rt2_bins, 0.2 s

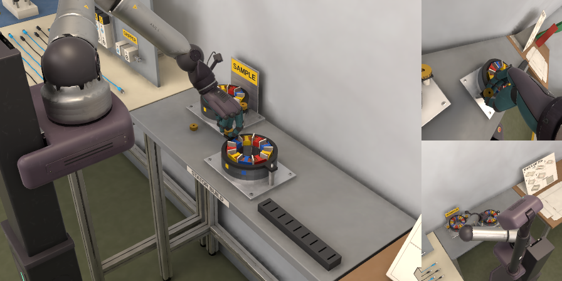R 488 37 937, -1 1 -100, 38 -92 -2, 17, tips 15 29 124, 24 62 125, 6 59 125, -10 43 56, -22 42 51. Base. Camera -268 -969 1806, 46 67 -58, 81 -58 -2

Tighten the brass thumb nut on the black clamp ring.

0 128 128 128 128 127 42 250 128 128 128 128 128 128 128 128 128 128 128 128 128 128 128 128 128 128
